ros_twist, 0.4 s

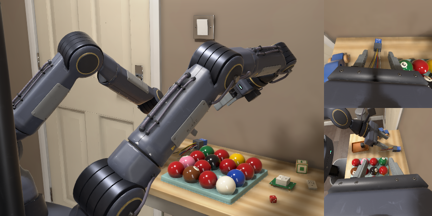R 600 -184 220, 3 74 -67, 100 -3 0, 60. L 655 -16 89, 77 -12 -62, -16 -99 0, 58. Base. Camera -406 -664 492, 79 56 -25, 58 -82 -1

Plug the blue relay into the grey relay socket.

right_twist: {linear: {x: 0.000, y: 0.000, z: 0.000}, angular: {x: 0.00, y: 0.00, z: 0.00}}
right_gripper: {position: 0.060}
left_twist: {linear: {x: -0.029, y: 0.005, z: 0.034}, angular: {x: 0.00, y: 0.00, z: 0.00}}
left_gripper: {position: 0.058}
cmd_vel: {linear: {x: 0.000, y: 0.000}, angular: {z: 0.000}}
